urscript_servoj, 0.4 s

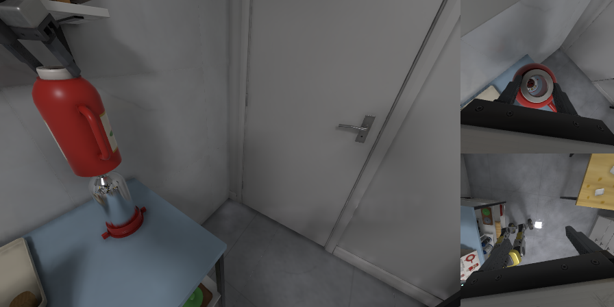R joints -7 129 33 82 -51 113 -165, 345 -397 529, 0 0 -100, 0 -100 0, 110. L joints 11 133 2 90 -60 73 19, 412 490 529, 50 22 -84, 30 -95 -6, 61. Torso joints 468. Base. Head 16 31. Camera 127 25 564, 82 24 -52, 28 -96 0
servoj([-0.1208, 2.2450, 0.5733, 1.4392, -0.8956, 1.9795, -2.8838]) # right
rq_move(0) # right
servoj([0.1969, 2.3290, 0.0367, 1.5703, -1.0495, 1.2663, 0.3277]) # left
rq_move(113) # left
set_torso([0.468])
set_base([0.000, 0.000, 0.0000])
set_head([0.2837, 0.5420])

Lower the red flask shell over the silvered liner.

servoj([0.2513, 2.2977, -0.0430, 1.7097, -1.1320, 1.1744, 0.4054]) # left
rq_move(137) # left
set_base([0.000, 0.000, 0.0001])
